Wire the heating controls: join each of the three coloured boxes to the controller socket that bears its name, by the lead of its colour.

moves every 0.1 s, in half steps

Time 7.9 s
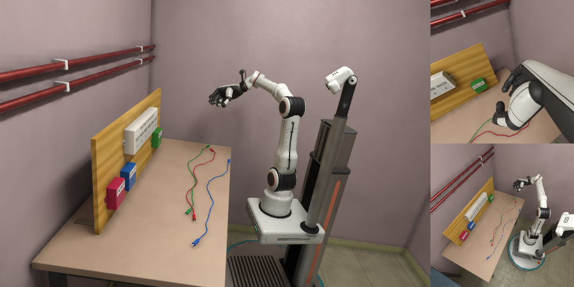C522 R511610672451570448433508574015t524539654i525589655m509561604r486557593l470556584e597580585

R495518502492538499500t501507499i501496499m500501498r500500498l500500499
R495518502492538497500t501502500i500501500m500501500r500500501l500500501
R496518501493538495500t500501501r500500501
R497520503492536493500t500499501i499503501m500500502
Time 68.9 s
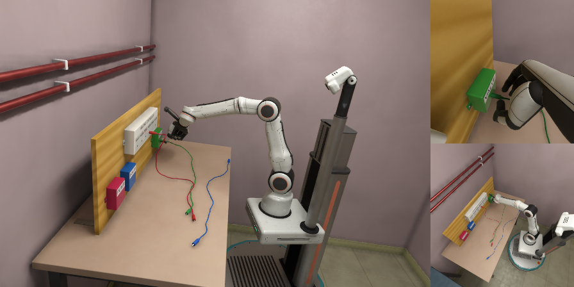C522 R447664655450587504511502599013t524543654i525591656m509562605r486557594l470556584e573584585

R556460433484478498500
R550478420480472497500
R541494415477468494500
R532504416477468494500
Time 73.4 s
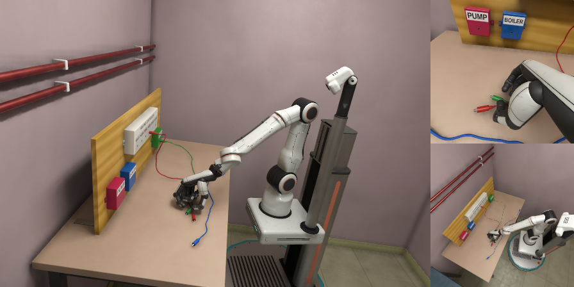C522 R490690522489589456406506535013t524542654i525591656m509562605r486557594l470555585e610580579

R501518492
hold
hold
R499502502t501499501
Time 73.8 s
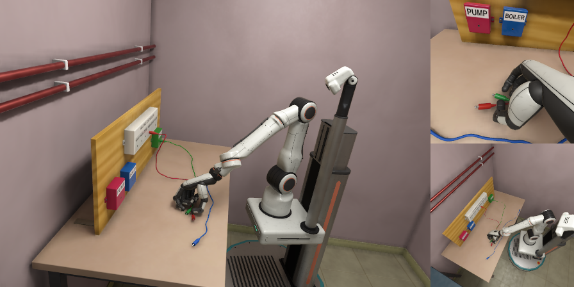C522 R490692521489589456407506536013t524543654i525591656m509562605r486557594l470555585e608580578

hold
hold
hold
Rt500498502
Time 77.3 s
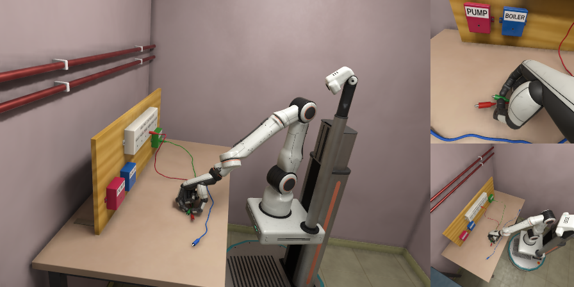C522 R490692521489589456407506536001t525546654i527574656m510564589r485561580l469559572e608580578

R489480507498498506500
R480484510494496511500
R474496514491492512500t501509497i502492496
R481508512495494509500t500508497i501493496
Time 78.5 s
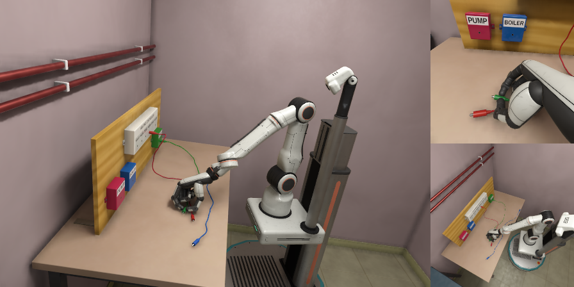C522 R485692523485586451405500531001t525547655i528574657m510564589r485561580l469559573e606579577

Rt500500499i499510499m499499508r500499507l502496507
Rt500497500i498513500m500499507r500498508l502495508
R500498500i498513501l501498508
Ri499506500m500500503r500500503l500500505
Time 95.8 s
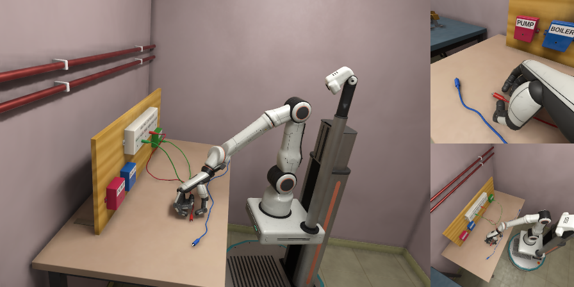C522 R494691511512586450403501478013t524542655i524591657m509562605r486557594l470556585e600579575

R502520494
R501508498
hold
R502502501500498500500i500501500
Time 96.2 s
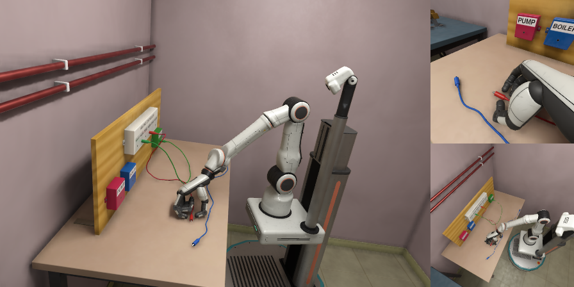C522 R494692511512586450403500478013t524542655i525591656m509562605r486557594l470556585e599579574

hold
hold
Rt500503500i500498500
Rt500505500i500496500
hold
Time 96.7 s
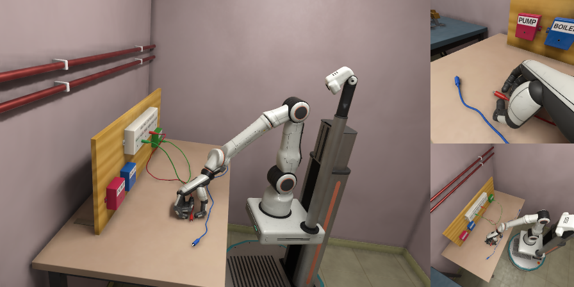C522 R494692511512586450403500477008t525545654i525589656m509562605r486557594l470556585e598579574

Ri500496500
Rt499502500i500496500
Ri500496500
Rt499503500i500496500
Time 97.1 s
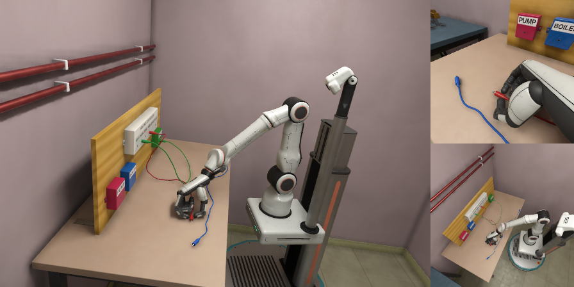C522 R494692511512586450403500477004t525548654i525584656m509562605r486557594l470556585e598579574

Ri501496500
Rt500503500i501496500
Rt500503500i501496500
Rt500501499i500499499
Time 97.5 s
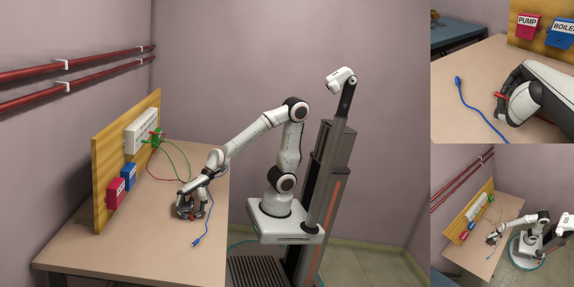C522 R494692511512586450403500477000t525550654i526581657m509562605r486557594l470556585e598579574

Rt500504498i500496497m500500497r500500497l501500497
Rt500507497i501493496m500499495r500500496l501501496
Rt500505498i501495498m500500495r500500496
Rt500503499i500497499m500500495r500500496l501501496
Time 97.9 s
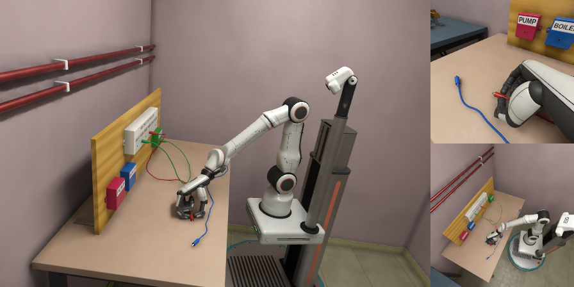C522 R494693511512586450403500477000t525551653i526580656m509561600r486557590l470556581e598579574

Rm500500496r500500496
Rm500500496r500500496l500501497
Rm500500496r500501496l500501497
Rm500500496r500501496l500501497
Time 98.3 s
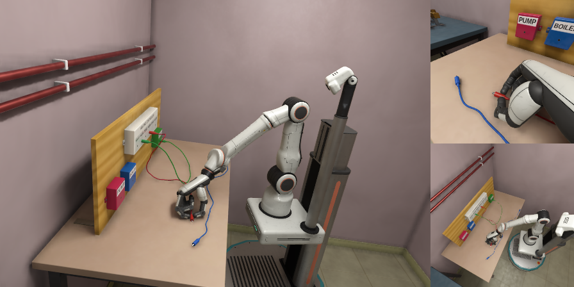C522 R494693511512586450403500477000t525550654i526580656m509562594r486558584l470558576e598579574

R499496502m500500496r499501496l500501497
R497474501498500499500m500501497r499501497l500501497
R496448501497502497500m500502498r499502498
R489420500495504492500m500502498r500502498
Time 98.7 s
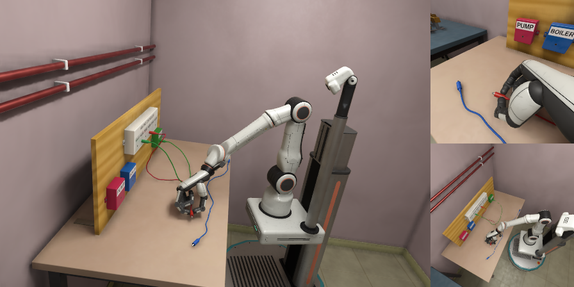C522 R494685511513585449402502478000t524550654i526580656m509563590r486559581l469559573e601579575

R480406501492506487500t501505499i501496498r500502499l500500499
R469400504486510480500t501506498i501495497r500502499
R463406503483514477500i501494497
R456416503482518474500t501507497i501493497
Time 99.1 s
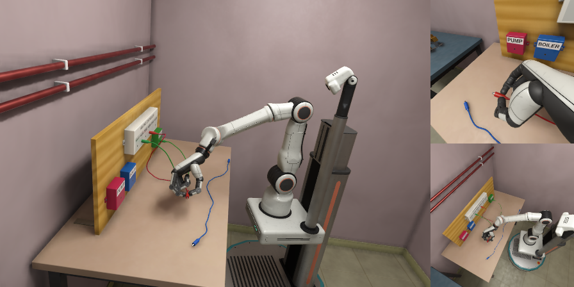C522 R487664511520577439402514487000t524551654i526580656m509564589r486561580l469559572e603579575

R457434501485522476500t501508496i501492496
R455450501489528479500t501508497
R455464501492530480500t502509497i502491496
R458478500495532483500
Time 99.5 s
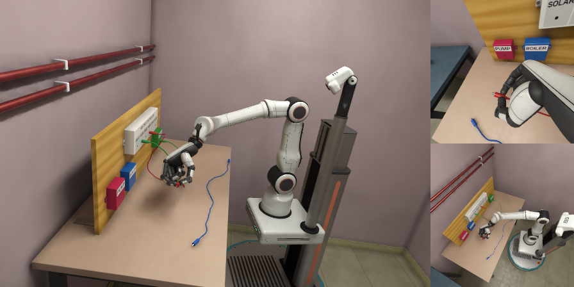C522 R477654510518569429405530505000t524552654i526580656m509564589r486561580l469559572e598579574

R458486500499534485500
R458492500501536485500
R458498500501534485500
R456502497501534485500
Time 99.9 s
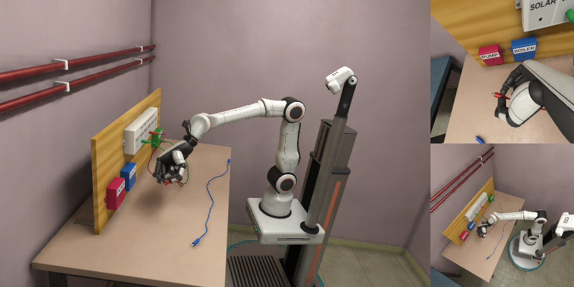C522 R468653510508567427412540527000t524552654i527580656m509564589r486561580l469559572e593580573

R456506497502534488500
R458508498502536488500
R458510498501536485500
R461512496500536487500
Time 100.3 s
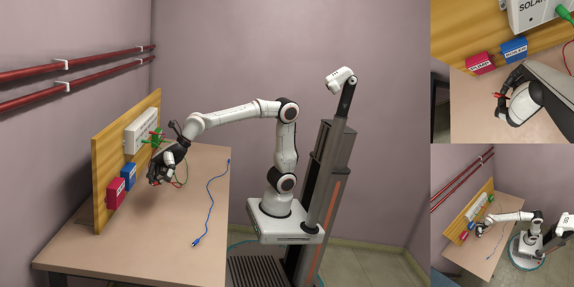C522 R457655509494568427429549551000t524552654i527580656m509564589r486561580l469559572e586581571

R461514496502536488500
R464512493503536491500
R467512492503536492500
R472514490504536495500
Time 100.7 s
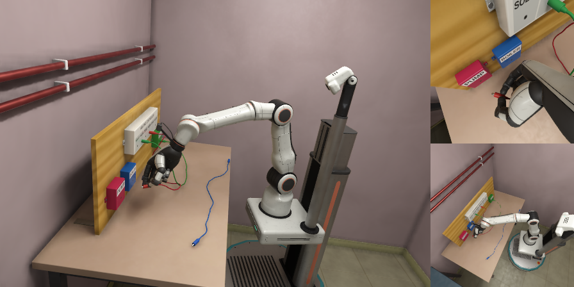C522 R448659508480570432449552568000t524552654i527580656m509564589r486561580l469559572e578583567

R476514489508536496500
R482512485513536498500
R489512483516534502500
R499510480520532503500
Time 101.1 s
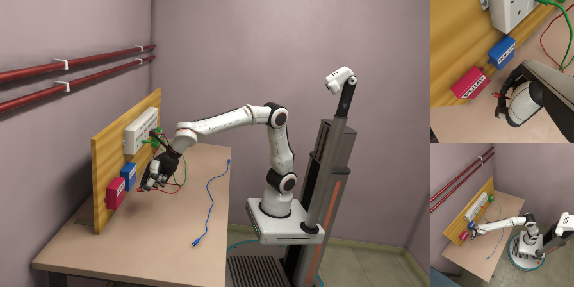C522 R443662506464576447469544584000t524552654i527580656m509564589r486561580l469559572e572585561

R506510479524528504500
R513508477530524506500
R514510478532522505500
R510510478530522505500
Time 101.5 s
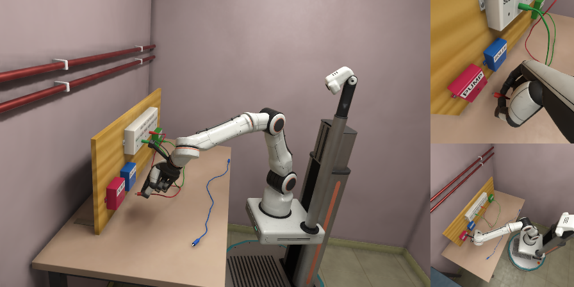C522 R444664502453583471484524596000t524552654i527580656m509564589r486561580l469559572e567589551

R503512480531520503500
R488516481532520501500
R472520483528518499500
R463524491520512499500
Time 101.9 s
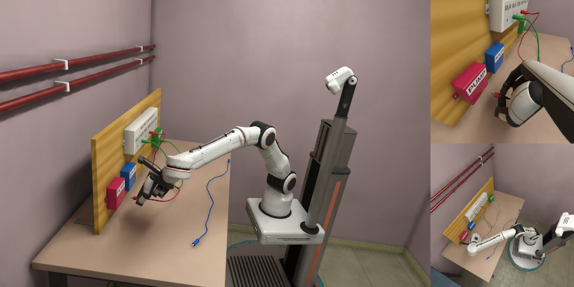C522 R440667499450586496498503600000t524552654i527580656m509564589r486561580l469559572e556601537

R460518500511506500500
R475508506
R492502504
hold
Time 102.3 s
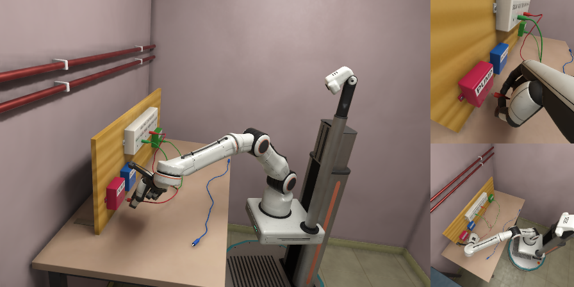C522 R435669500450587500500500600000t524552654i527580656m509564589r486561580l469559572e551608533

Rt503506498i500494497
Rt503503499i500496498
R499496502500502500500
R495494502500506500500
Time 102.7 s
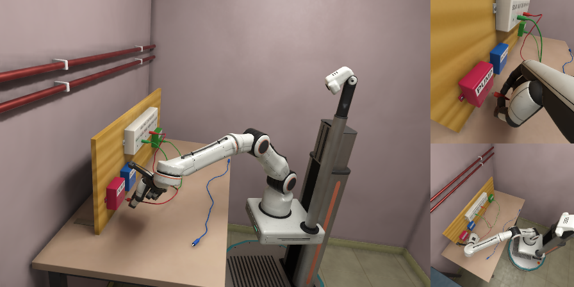C522 R435669500450587500501500600000t526551654i526580656m509564589r486561580l469559572e550608533

R490496503500510500500i501496498
R488494504500512500500
R486496503500510500500
R486496503500506500500
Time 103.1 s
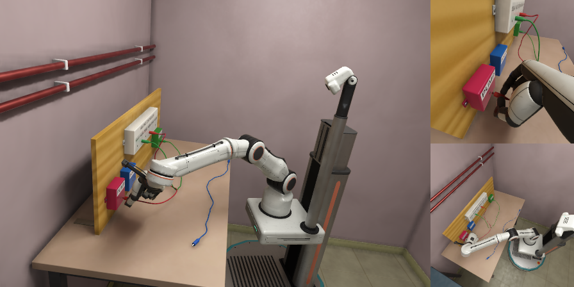C522 R432668500450587504508500600000t526551654i526580657m509564589r486561580l469559572e546614530

R489498502
R492498504
R494498504
Rt501505498i501495497
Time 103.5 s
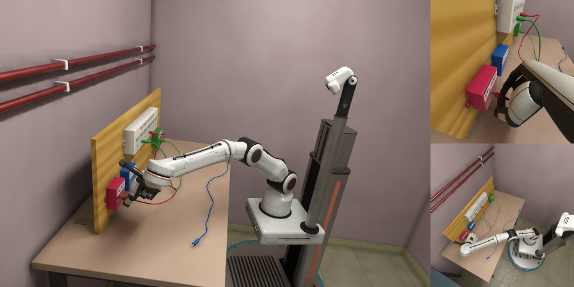C522 R431668500450587505509500600000t526551654i526580656m509564589r486561580l469559572e544617529

Rt501506498i501494497
Rt501507497i501493497
R497496503500500500500t501508497i501492496
Rt502509497i502491496
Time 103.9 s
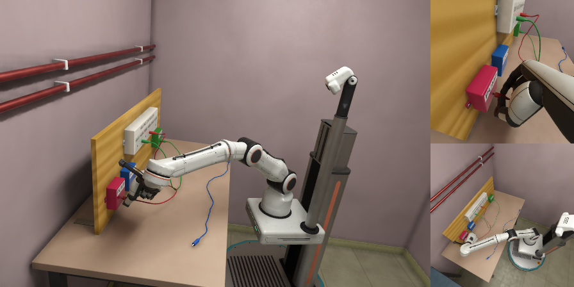C522 R431668500450587505509500600000t525552654i526580656m509564589r486561580l469559572e544617529

hold
hold
R499498504500502500500t502511495i502489494
Rt503518491i503482489m500500501r500500501l501500501
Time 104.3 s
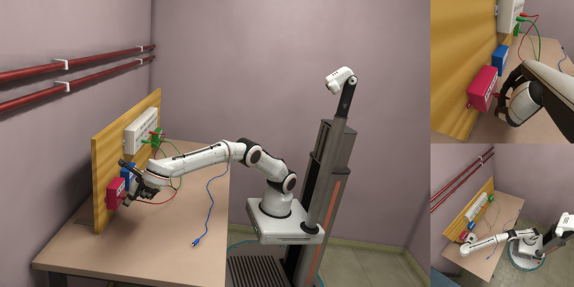C522 R430668500450587505510500599000t525552654i527579656m509564589r486561580l469559572e543618529

R499498504500502500500t504522489i504478487
R499498504500502500500t504523488i504478486r499500500l501500500
R497498503500504500500i504478486m500500499
Rr500500499l500500499
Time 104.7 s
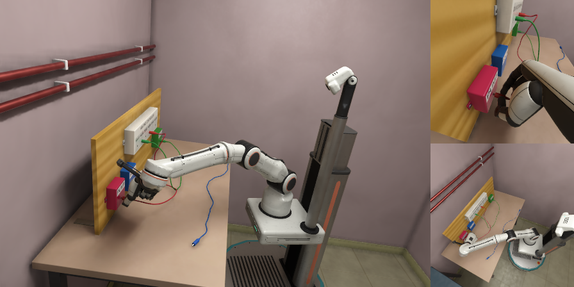C522 R430668500451587506512500599000t525552654i526579656m509564589r485561580l469559573e542620528

R497498503
R494498504
R494498506
R492498505
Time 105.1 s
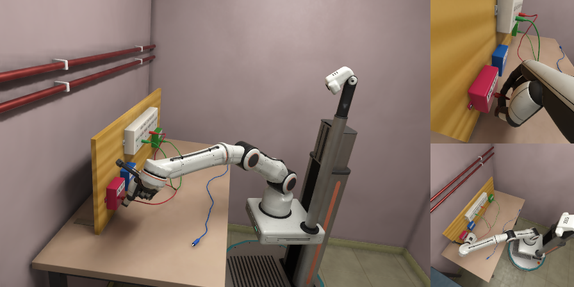C522 R430668500451587506512500599000t524552654i526579656m509564589r486561580l469559572e542621527

R490498505
R489498507
R492498505
R489500507
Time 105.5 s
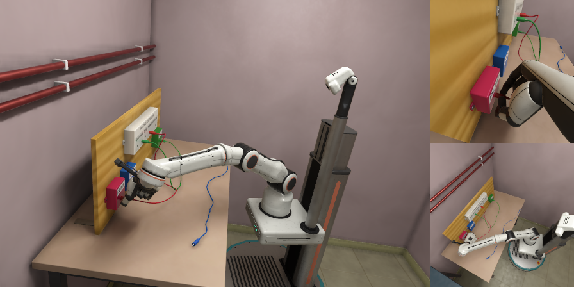C522 R428668500451587506512500599000t524552654i526579656m509564589r486561580l469559572e540623527

R487502508
R485502507t504523488
R485502507
hold
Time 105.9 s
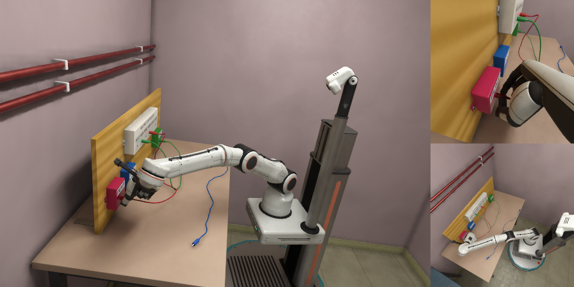C522 R428668500450587506513500599000t522553654i526580656m509564589r486561580l469559572e540624527

hold
hold
R494502506
R498500506
R503500503
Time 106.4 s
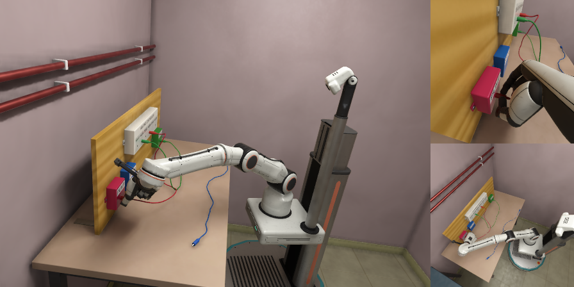C522 R428668500450587506512500599000t522553654i526579656m509564589r486561580l469559572e540623527

R506500502
R506500502
hold
Rt504519490i504481489m500501499r499501499
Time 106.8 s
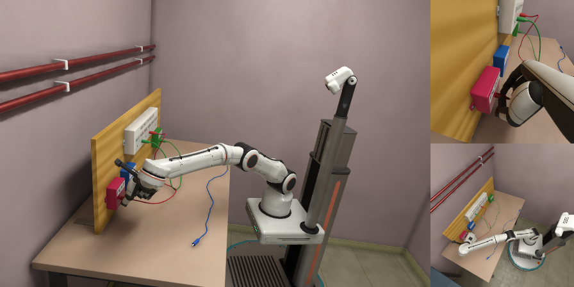C522 R428668500450587506512500599000t523552654i526579656m509564589r486561580l469559572e541622527

Rt503519490i504482489
Rt502515493i503485492
R504498501t501505498i501495498m500499501r501500500
Rt500499500i500501500
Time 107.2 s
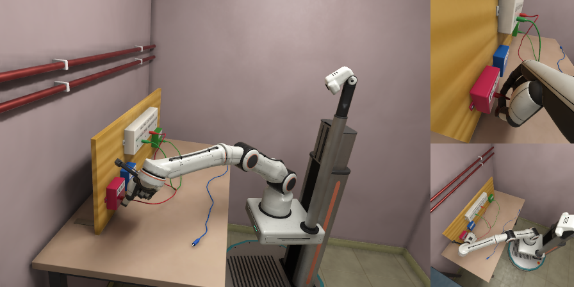C522 R429668500451587506512500599000t524552654i526580657m509564589r486561579l469559572e541622527

hold
Rt500498500i500502500
Rt500498500i500502500
Rt500494500i499506499m500499502r499499502l500499502
Ri499507499m500499508
